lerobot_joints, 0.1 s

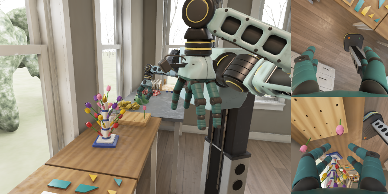R joints 119 137 -105 76 -87 94 -13, 118 -654 213, 30 28 -91, -71 71 -1, 40, tips 19 -28 131, 19 28 131, -19 29 131, -19 -29 131. L joints 127 91 -93 133 -67 114 -44, 295 331 447, 0 0 -100, 0 -100 0, 112, tips 19 66 131, 19 -66 131, -19 -66 131, -19 66 131. Torso joints 812. Base. Camera 537 721 604, -29 -92 -26, -96 30 1
{"right_j1.pos": 118.8, "right_j2.pos": 136.8, "right_j3.pos": -105.5, "right_j4.pos": 75.7, "right_j5.pos": -87.4, "right_j6.pos": 94.3, "right_j7.pos": -12.6, "right_grip.pos": 36, "right_thumb_x.pos": 18.6, "right_thumb_y.pos": -28.3, "right_thumb_z.pos": 131.2, "right_index_x.pos": 18.6, "right_index_y.pos": 28.2, "right_index_z.pos": 130.8, "right_middle_x.pos": -18.6, "right_middle_y.pos": 28.6, "right_middle_z.pos": 131.0, "right_ring_x.pos": -18.6, "right_ring_y.pos": -28.7, "right_ring_z.pos": 131.3, "left_j1.pos": 126.6, "left_j2.pos": 91.3, "left_j3.pos": -93.4, "left_j4.pos": 132.5, "left_j5.pos": -66.7, "left_j6.pos": 114.4, "left_j7.pos": -43.7, "left_grip.pos": 100, "left_thumb_x.pos": 18.6, "left_thumb_y.pos": 66.1, "left_thumb_z.pos": 131.0, "left_index_x.pos": 18.6, "left_index_y.pos": -66.1, "left_index_z.pos": 131.0, "left_middle_x.pos": -18.6, "left_middle_y.pos": -66.1, "left_middle_z.pos": 131.0, "left_ring_x.pos": -18.6, "left_ring_y.pos": 66.1, "left_ring_z.pos": 131.0, "t1.pos": 811.9, "forward.pos": 0.0, "left.pos": 0.0, "turn_left.pos": 0.0}

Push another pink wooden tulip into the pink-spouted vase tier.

{"right_j1.pos": 124.0, "right_j2.pos": 132.3, "right_j3.pos": -113.5, "right_j4.pos": 58.1, "right_j5.pos": -86.9, "right_j6.pos": 91.2, "right_j7.pos": -24.5, "right_grip.pos": 36, "right_thumb_x.pos": 18.2, "right_thumb_y.pos": -28.0, "right_thumb_z.pos": 130.6, "right_index_x.pos": 18.6, "right_index_y.pos": 28.5, "right_index_z.pos": 130.9, "right_middle_x.pos": -18.6, "right_middle_y.pos": 28.2, "right_middle_z.pos": 130.9, "right_ring_x.pos": -18.6, "right_ring_y.pos": -28.4, "right_ring_z.pos": 131.2, "left_j1.pos": 126.6, "left_j2.pos": 91.3, "left_j3.pos": -93.4, "left_j4.pos": 132.5, "left_j5.pos": -66.7, "left_j6.pos": 114.4, "left_j7.pos": -43.7, "left_grip.pos": 100, "left_thumb_x.pos": 18.6, "left_thumb_y.pos": 66.1, "left_thumb_z.pos": 131.0, "left_index_x.pos": 18.6, "left_index_y.pos": -66.1, "left_index_z.pos": 131.0, "left_middle_x.pos": -18.6, "left_middle_y.pos": -66.1, "left_middle_z.pos": 131.0, "left_ring_x.pos": -18.6, "left_ring_y.pos": 66.2, "left_ring_z.pos": 131.0, "t1.pos": 811.7, "forward.pos": -0.1, "left.pos": 0.0, "turn_left.pos": 0.0}
